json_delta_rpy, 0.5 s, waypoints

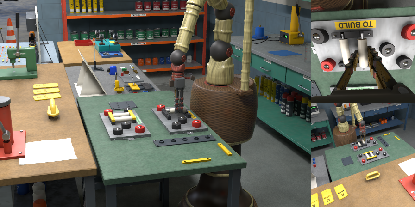R 360 173 61, 0 0 -100, 5 100 0, 27. Base. Camera 1176 2330 832, -29 -91 -31, -95 31 0

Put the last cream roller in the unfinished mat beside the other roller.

{"arm": {"position": {"x": 0.0, "y": -1.9, "z": 0.0}, "rotation": {"roll": 0.1, "pitch": 0.0, "yaw": 0.0}, "grip": 0.14}, "base": {"forward": 0.1, "left": 0.0, "turn_left": 0.0}}
